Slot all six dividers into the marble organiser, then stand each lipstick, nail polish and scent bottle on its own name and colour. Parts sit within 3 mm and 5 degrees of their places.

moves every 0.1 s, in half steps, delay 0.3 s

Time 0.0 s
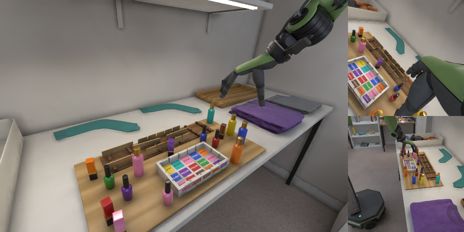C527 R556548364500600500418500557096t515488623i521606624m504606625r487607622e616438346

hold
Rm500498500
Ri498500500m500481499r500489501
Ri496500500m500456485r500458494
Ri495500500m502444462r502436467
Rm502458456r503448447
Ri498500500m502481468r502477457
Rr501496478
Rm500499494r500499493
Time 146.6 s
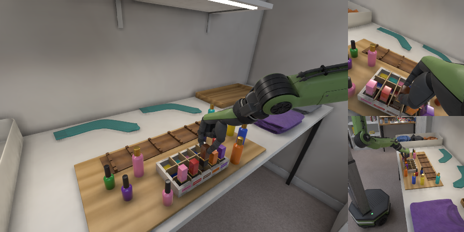C527 R528578341479597488442497581007t516532624i515563625m507545564r490543556e622507315

R500526500
R500528500
R499528503
R498526501
R500516500
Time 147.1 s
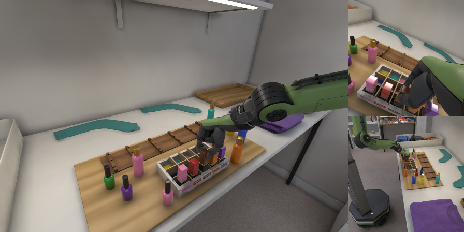C527 R528584342480597488442498581007t516532624i515563625m507545564r490543556e620509313

hold
hold
hold
hold
hold
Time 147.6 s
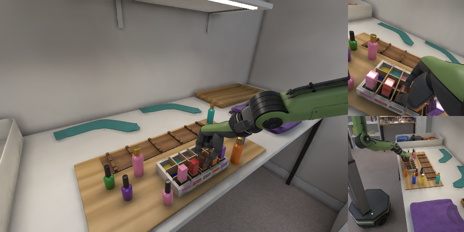C527 R528588342480597488442498581007t516532624i515563625m507545564r490543556e618511311

R499500503
hold
hold
hold
Rt500507498i501492498
Rt499500500i500499500
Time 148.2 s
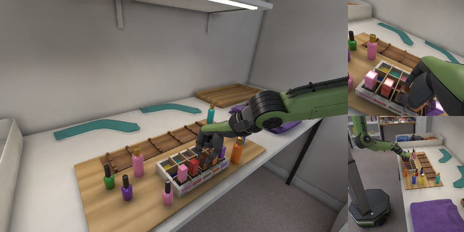C527 R528588342480597488442498581007t516532624i515563625m507545564r490543556e618511311

Rt500499500i500502500
Rt500498500i500503500
R500502500t500497500i500504500
Rt500496500i500504500
Rt500496500m500499502r500499502
Rt500497500m500499506r500499505
Rt500498500i500501500m500499507r500499506
Rm500500506r500499506
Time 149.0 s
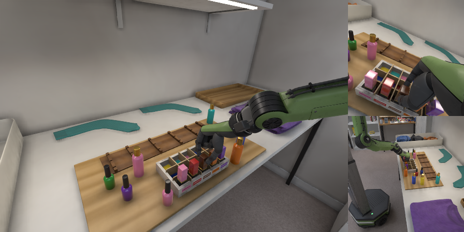C527 R528588342480597488442498581014t516527624i515568625m507545564r490543556e618511311

R500490500m500500502r500499505
R500474500499502498500t500499500m499500502r500499504
R500458504502502496500m499500502
R502450511505502492500
R503454528512498488500m500500502
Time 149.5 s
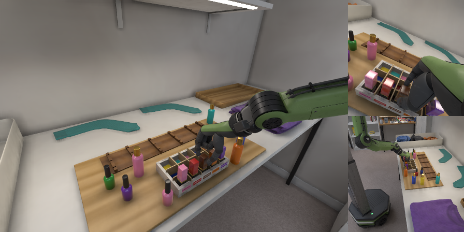C527 R528587342480597488442498582017t515525624i515569625m507543571r490540564e618510312

R507466550518492484500
R510482575523492479500
R513498595522498475500
R512510605520506472500
R511516608517512471500
